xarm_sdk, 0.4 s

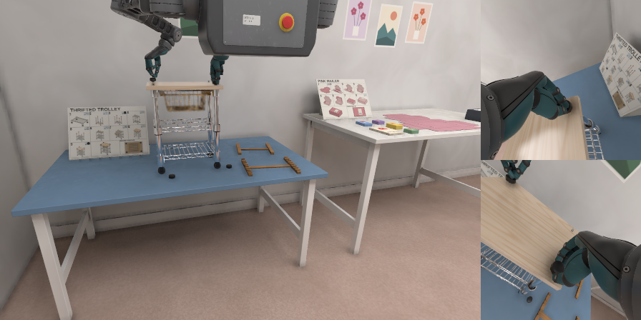R 430 19 443, 0 0 -100, 100 3 0, 22, tips 15 27 124, 24 65 125, 6 63 125, -10 43 56. L 618 290 460, 1 -1 -100, 31 -95 1, 0, tips 15 -42 124, 24 -50 125, 6 -50 125, -10 -42 60. Base. Camera -856 325 529, 89 -30 -34, -31 -95 2
right.set_servo_cartesian([429.8, 19.0, 442.6, 179.8, 0.1, 91.7])
right.set_gripper_position(194)
right.move_thumb(15.0, 26.9, 124.3)
right.move_index(24.1, 64.9, 125.4)
right.move_middle(6.4, 62.8, 124.5)
right.move_ring(-10.0, 43.0, 55.8)
left.set_servo_cartesian([618.1, 289.6, 460.0, 179.2, -0.3, 18.3])
left.set_gripper_position(0)
left.move_thumb(15.1, -41.8, 124.0)
left.move_index(24.0, -49.9, 125.3)
left.move_middle(5.6, -49.8, 124.9)
left.move_ring(-10.3, -41.6, 60.2)
base.move(0.0, 0.0, 0.0)

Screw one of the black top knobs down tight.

right.set_servo_cartesian([429.5, 18.9, 443.3, 179.4, 0.5, 38.6])
right.set_gripper_position(64)
right.move_thumb(18.1, 45.3, 119.1)
right.move_index(22.6, 55.4, 122.7)
right.move_middle(6.4, 57.8, 122.5)
right.move_ring(-10.0, 42.6, 56.1)
left.set_servo_cartesian([618.3, 289.6, 459.9, 179.1, -0.3, 18.3])
left.move_thumb(15.8, -44.8, 122.9)
left.move_index(23.9, -48.8, 125.1)
left.move_middle(6.0, -48.2, 124.2)
left.move_ring(-10.2, -41.4, 60.0)
base.move(0.0, -0.2, 0.0)
